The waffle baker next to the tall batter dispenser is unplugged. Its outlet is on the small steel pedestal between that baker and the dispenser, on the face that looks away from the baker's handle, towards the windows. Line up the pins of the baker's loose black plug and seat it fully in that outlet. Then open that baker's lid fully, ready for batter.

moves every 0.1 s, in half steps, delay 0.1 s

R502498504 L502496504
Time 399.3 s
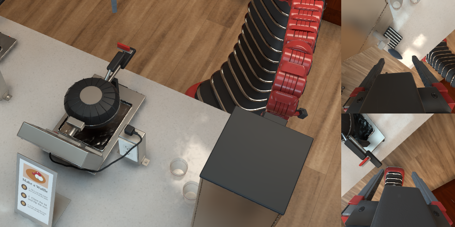C558 R457833583500600500469500595080e489766621 L585834432500600500469500595080e603765478

L490496503499502502500
L472496505495506504497
L439496506490510507500
R499498504 L410496510485514511497
L381494512480518515500
R498496506 L363494513475518521500
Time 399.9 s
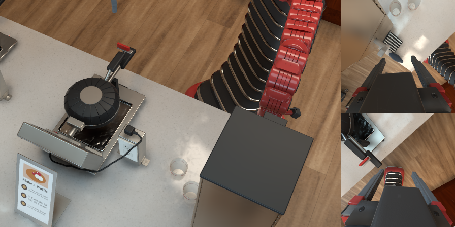C558 R457833583500600500470500595080e489766621 L578834432497600496474503596074e600767480

R501496506499502502500 L373494513477516523500
R501496506 L397492510481514521500
L424490507484510518500e443578528
R502498504 L442492506487506515497e430590529
L445496508488502516500e418596533
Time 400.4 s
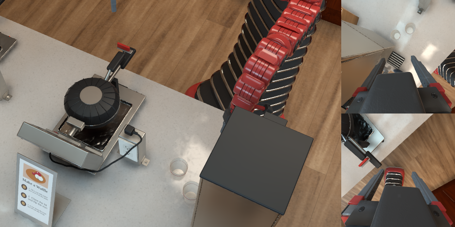C558 R457833583500600500470500595080e489766622 L554833433484597482484515598074e592773486

R499500504 L443502511490500517500e415582537
L419498514485502521500e405568548
R500496507 L394490518479504529497e391566560
L379486522476502537500e385568568
R500496507 L376484522475500541500e393572568
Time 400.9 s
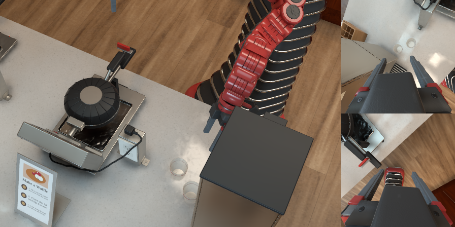C558 R457833583499600500470500595080e489766622 L538832434469591474484522596068e575789495

R500498507 L381482526475498541500e405572568
L387480525477498543496e425568567
R501498506500502500500 L393476527479496544500e439562565
R500496507 L397470528479494544500
R500498507 L406470529480492545500
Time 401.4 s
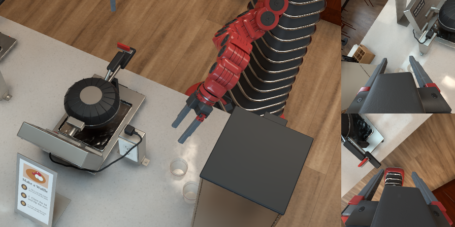C558 R456833584500600500470500596080e489766622 L514828438444573460475532592064e557803508

R500498507 L412468531482490546496
R498498506 L418470533485490546500
R498496506e496498499 L426468531485488546500e471562568
Re496500499 L434466531486486547500e475568566
R501496506 L441466532485484546497e479572568
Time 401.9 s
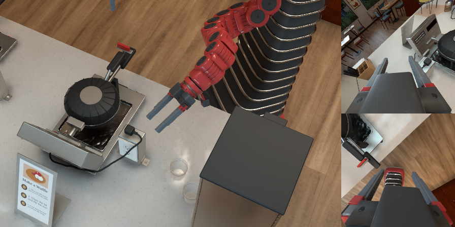C558 R456833585500600500471500596080e488766623 L495823444428547449460532586060e549812524

R501498506500502500500 L446468535486484547500
R501498506 L454470534486484547500
R501498506 L461470534486482547500e484548577
R501498506 L468472534486480544497e488552575
R499498504 L473474538486480544500
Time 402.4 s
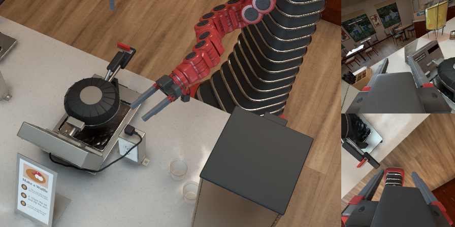C558 R455833585500600500472500596080e488766623 L485817450424518437441524577057e545824538

R499498504 L481474538484478543500
L487478542484478543500
R502496504 L495480545483476542496
L502480548481476541500
L509480550478476538500
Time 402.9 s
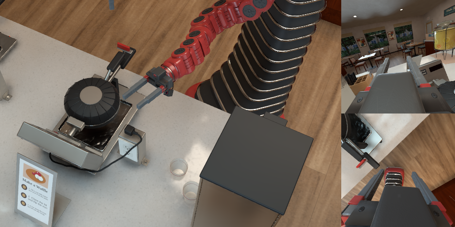C558 R455833586500600500472500596080e488766623 L480812458433489426426512566050e544834553

R500498503 L511482550477478535500
L511486547478480531500
L511488537483484524500
L510488527487488518497
L506492516493494510497
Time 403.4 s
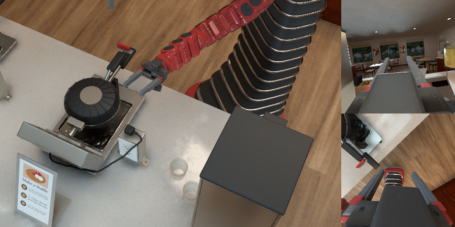C558 R455833586500600500472500596080e488766623 L482809467450465421415502553050e547847558

L503494510497496505497
hold
L502496501
hold
hold
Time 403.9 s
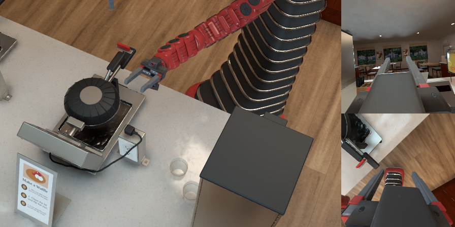C558 R455833586500600500472500596080e488766623 L482809469454460421413500550047e547849559

hold
hold
hold
R505496503 L504496501
L506494502
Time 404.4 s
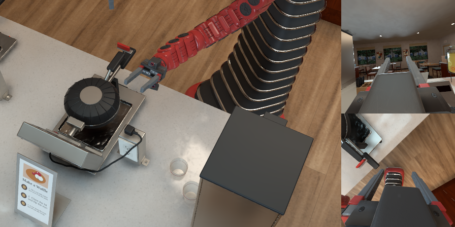C558 R455833586500600500472500596080e488766623 L482809469454460421413500550047e547849559

R505496503
hold
hold
hold
R502500501 L502500501
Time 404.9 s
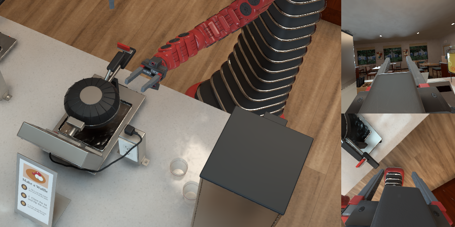C558 R455833587500600500472500596080e488766624 L483808469454460421413500550047e547849559

R503508502e498512499 L502508501e499514494
R503522502e498524499 L502522501e499526494
R503536502e498540499 L502536501e498540496
R502550501e497550498 L502550501e500550497
R502562501e497558498 L502562501e503558495
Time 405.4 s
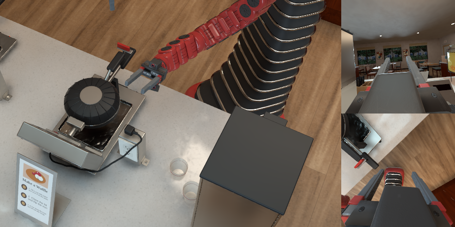C558 R455836587500600500472500596080e488769624 L483811469454460421413500550047e547852559

R503560500e498556499 L502560501e503558495
R503556500e498554499 L502556501e501556496
R503550500e498552499 L502550501e498554499
R502552501e498554499 L502552501e497554498
R502550501e497554498 L502550501e496552499
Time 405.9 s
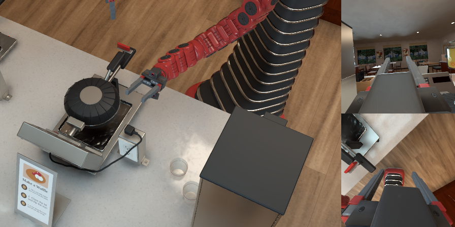C558 R455848586500600500472500596080e488780624 L483824469454460421413500550047e548864558

R502552501e497554498 L502550501e498554499
R502552501e498556499 L502552501e498554499
R502550501e498554499 L503550502e498554499
R502550501e498554499 L502552501e498554499
R502552501e497554498 L503550500e498554499
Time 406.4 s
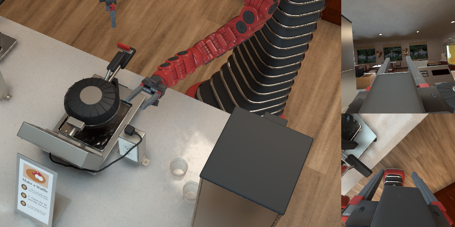C558 R455859587500600500472500596080e488792624 L483835469454460421413500550047e548875558

R503552502e498556499 L502552501e497554498
R502552501e498556499 L503552500e500554497
R502550501e498554499 L502550501e498552499
R502550501e497552498 L502550501e500552497
R502548501e498550499 L502546501e498550499
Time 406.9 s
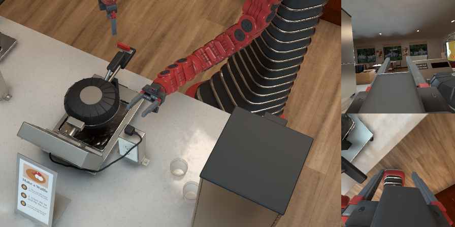C558 R455870587500600500472500596080e488803624 L483846469454460421413500550047e548886558

R502546501e498550499 L502546501e498550499
R503542502e498548499 L502542501e496548499
R503532502e497542498 L502532501e494542501
R503520502 L502518501e494526501
R502508501 Le497512500
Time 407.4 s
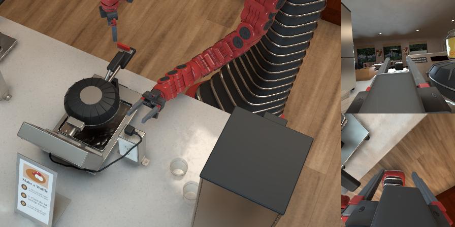C558 R455880587500600500472500596080e488813624 L483855469454460421413500550047e548896558

hold
L504500501
hold
L502500501
hold
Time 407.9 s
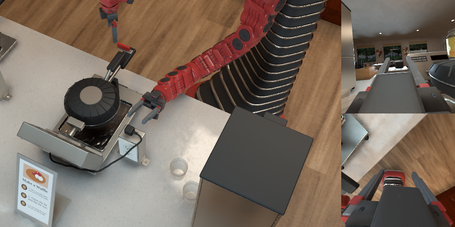C558 R455881587500600500472500596080e488814624 L483856469454460421413500550047e547897558

L498498499
L495500489
L489500477500500500497
L485502470
L482502467498498499500
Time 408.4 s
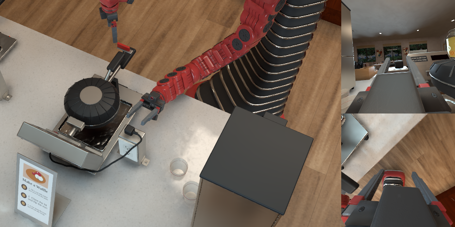C558 R455881587500600500472500596080e488814624 L482857468454460421413500550047e547897557

L482504470
L484502474
L492498484
hold
hold
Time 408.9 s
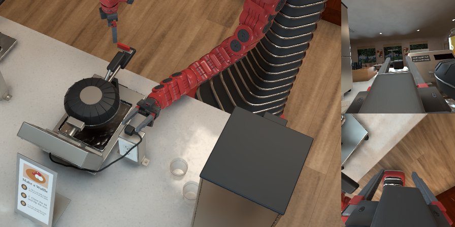C558 R455881587500600500472500596080e488814624 L478857461455459421413500549044e544896550

L503498500501500498460
L503498500501500498460
L502498501500500500460
L502498501500500500460
hold
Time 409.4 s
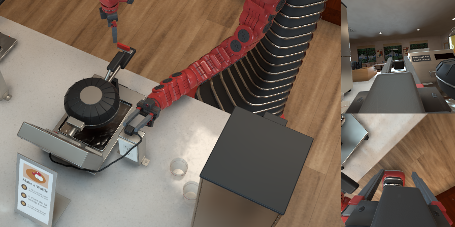C558 R455881587500600500472500596080e488814624 L478857461455460420413501549030e544896550

hold
hold
L504486501
L506468499502500501500
L512462494510504503500
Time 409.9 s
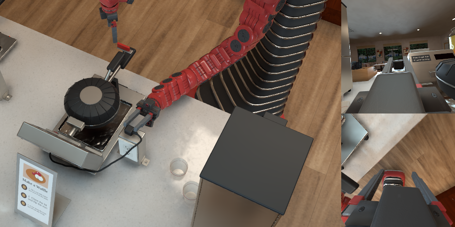C558 R455881587500600500472500596080e488814624 L478857461454460420413501549029e544896550

L516468487521512505500
L526480481530516509500
L528488478535520510500
L532490476536520511500
L532492476537522509500e490416510
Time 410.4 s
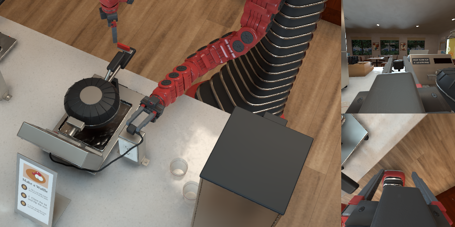C558 R455881587500600500472500596080e488814624 L481853458450470419417490555029e541887554

L531490478537522509500e493420495
L532494476537522509500e501436481
L532500476540522509500e506454467
L532502476540520509500e507464459
L533500477540520509500e511468454
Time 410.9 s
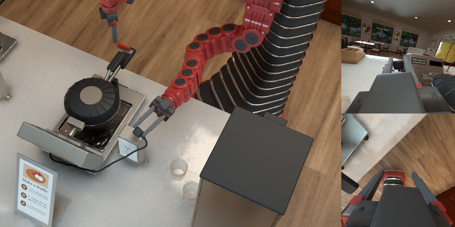C558 R455881587500600500472500596080e488814624 L486852454439487422428468562029e541872554

L532500479540520509500e512470445
L532498479540520509500e517474438
L527498480539522508500e523480430
L519506479539522508500e526486425
L509514480539522508500e530496420
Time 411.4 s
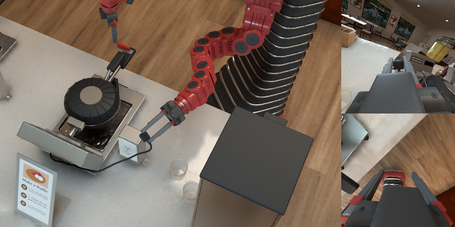C558 R455881586500600500472500596080e488814624 L492852449428504431440446559029e544866543

L503522478539522508500e536504415
L497526476539522508500e541508414
L495528477540522509500e546508408
Re496500499 L495530477540522509500e550510408
Re496500499 L492532480540522509500e556508407
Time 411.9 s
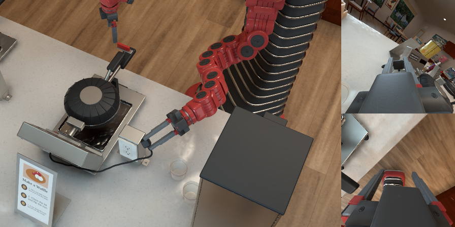C558 R455881586500600500472500596080e488814624 L492857444418515445453428550029e551866527

Re497502498 L495530477540522509500e560502408
L493532478540522509500
L495532479540522509500
L495530479539522511500
L493536483539524511500
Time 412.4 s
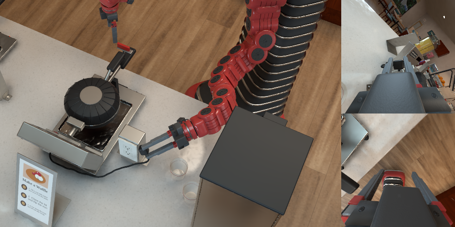C558 R455881586500600500472500596080e488815624 L490863439410523464464413535029e563866509

L488548486540522509500
L483570493541522507500
L480584493541520507500
L479588492541518507500
L481572489535512505500
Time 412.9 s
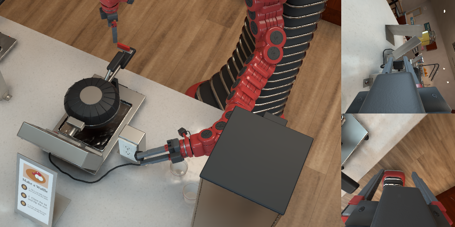C558 R455881586500600500472500596080e488815624 L485874438404523487475405516029e577861490

L484546488525508506500
R502498504 L493520490515502503500
L496502495
R502498504
hold
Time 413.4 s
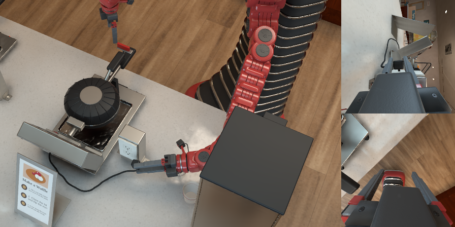C558 R455881586500600500472500596080e488815623 L483885435402521497479402500029e575858479

L502498504
hold
hold
R502498504 L502496504
hold
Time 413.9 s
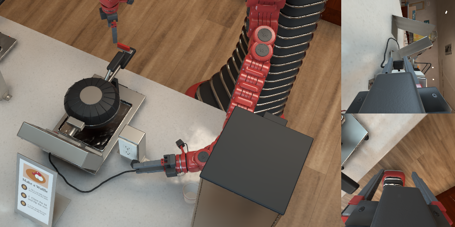C558 R455881586500600500472500596080e488815624 L482885435402522497478402500029e574858479

hold
hold
hold
L501496506
L500496507
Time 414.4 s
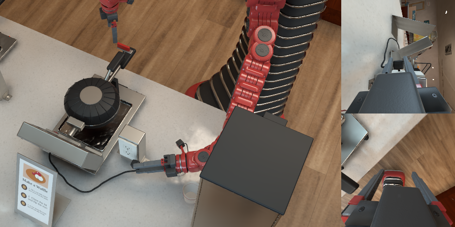C558 R455881586500600500472500596080e488815624 L482885435402522497478402500029e574858479

hold
hold
hold
R502496501 L491496513499502502500
L478498521
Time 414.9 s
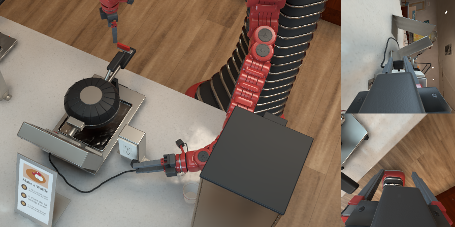C558 R455881586500600500472500596080e488815624 L482885436402522497478402500029e574859480

L464500531502504501500
L460502533502504501500
L461500531
L468500528500504500500
R502498504 L480500525500508500500
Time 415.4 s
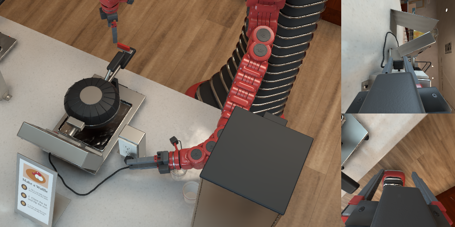C558 R455881586500600500472500596080e488815623 L475886440402521499479402500029e570859481

L492498521500510500500
L500496517500510500500
L504492512499508502500
L504490512
L505492513499506502500
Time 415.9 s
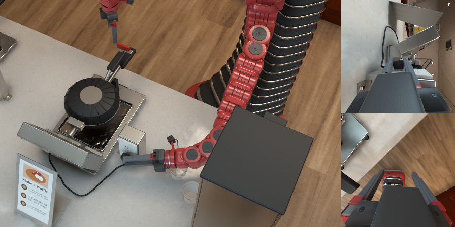C558 R455881586500600500472500596080e488815624 L473886443402521504479402501029e567858480

L505498513
L507498515
L507498517501504498500
L509498519
L509498521500506497500
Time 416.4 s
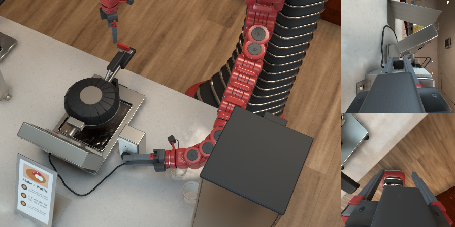C558 R455881586500600500472500596080e488815624 L473886444402520506480402501029e567858480

L510498524501508498500
L511498525
L512498528501508498500
hold
hold
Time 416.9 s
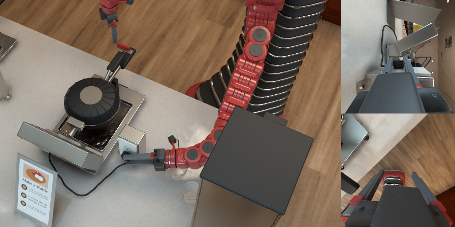C558 R455881586500600500472500596080e488815624 L473886444402520506480402503029e568859481

R504496505
hold
hold
L508498520501504498500
L505498513501502498500
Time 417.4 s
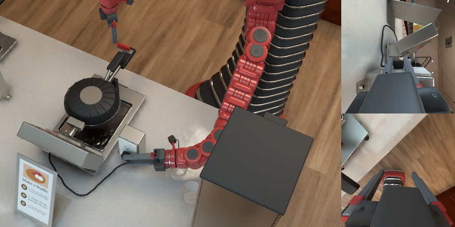C558 R455881586500600500472500596080e488815624 L473886444402520506480402503029e568859481

L503496507500500500500
L500496503500498500515
L500496500
hold
hold
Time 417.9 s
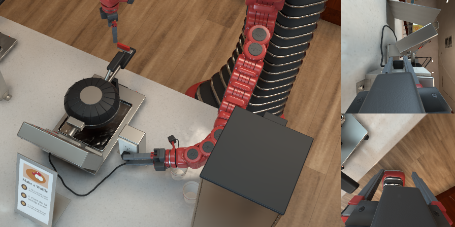C558 R455881587500600500472500596080e488815624 L473885444402520505480402503033e567859481

L502498501
L511492498
L523486495
R504498505 L535478493498496499500
L537472492e538510505
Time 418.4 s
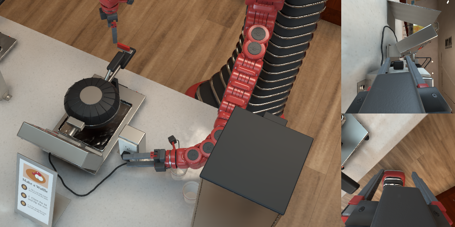C558 R455881586500600500472500596080e488815623 L474885443402520505480402502044e568858480

R502498504 L535472493500494500500e535508505
L529472494
L520482497
L512490501500498500500
hold
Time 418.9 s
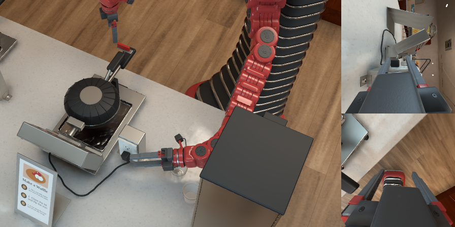C558 R455881586500600500472500596080e488815624 L480881441402521502479402502044e574859481

L502494504
hold
hold
hold
hold
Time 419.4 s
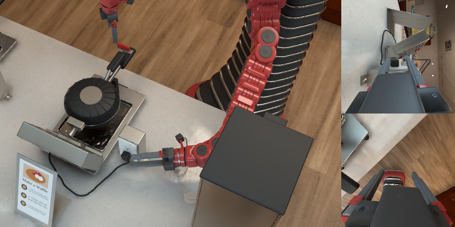C558 R455881586500600500472500596080e488815623 L481880441402521501479402502044e575860481

R502492504e497488500 L502490504
R502480504e499476502 L502478504
R502464504e497464500 L502464504e498470499
R502452504e497456498 L502450504e498460499
R500436503e497444498 L500434503e497444498
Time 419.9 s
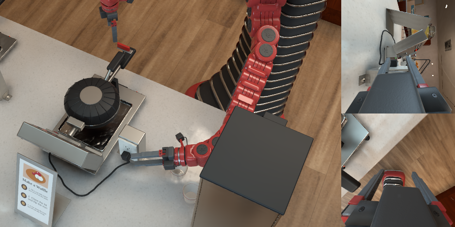C558 R455879586500600500472500596080e488812624 L481878441402521502479402502044e575858481

R500438503e497442498 L502434504e498442499
R500440503e497446498 L502438504e498444499
R503448502e497450498 L502446504e498448499
R503448502e498450499 L500446503e497448498
R500452503e498452499 L500450503e496450499
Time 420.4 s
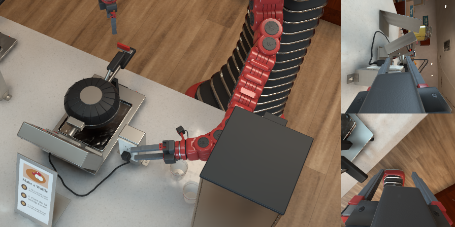C558 R455867586500600500472500596080e488801624 L481866441402521501479402502044e575847481

R500448503e497450498 L502446504e497450498
R500450503e497452498 L502448504e497448498
R503446502e497448498 L502444504e498448499
R502452504e498452499 L502450504e497450498
R502450504e498452499 L502448504e496450499
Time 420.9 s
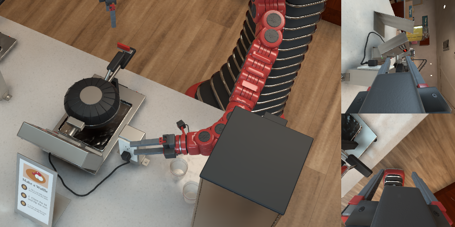C558 R455857586500600500472500596080e488791624 L480856441402521502479402502044e575837481

R500446503e497448498 L502444504e497446498
R502444501e497446498 L501442506e497446498
R500446503e497448498 L502444504e497446498
R503446502e498448499 L502446504e497446498
R502450504e498450499 L502448504e497448498
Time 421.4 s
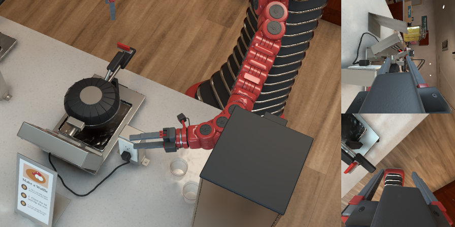C558 R455846586500600500472500596080e488781624 L480846441402521502479402502044e575826481

R502456504e498454499 L502454504e496452499
R502468504e498464499 L502466504e496462499
Le494478498
hold
hold
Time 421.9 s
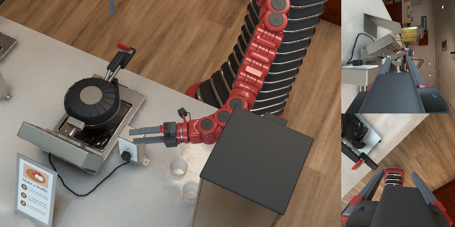C558 R455839586500600500472500596080e488772624 L481838441402521502479402502044e575818481

hold
hold
L499496522496500495504
L495496541494502488513e498500530
L492492563490502483500e492500549
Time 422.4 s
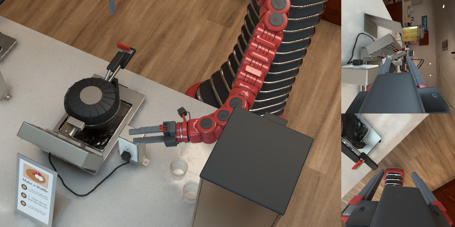C558 R455839586500600500472500596080e488772624 L480839442403522501478403503046e575818482

L489490578486502478500e473506569
R500498503 L487486584483502476503e450512587
L487484591481502472500
R500498503 L486486596482500467500
L486490603481500464500
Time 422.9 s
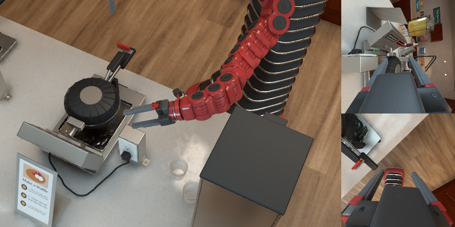C558 R455839586500600500472500596080e488772624 L477837458408538500462408514060e568820497

L488494610481500462500
L489500620480500459500
L486506630478502455500
L484512636476504454500
L482516639476504454500
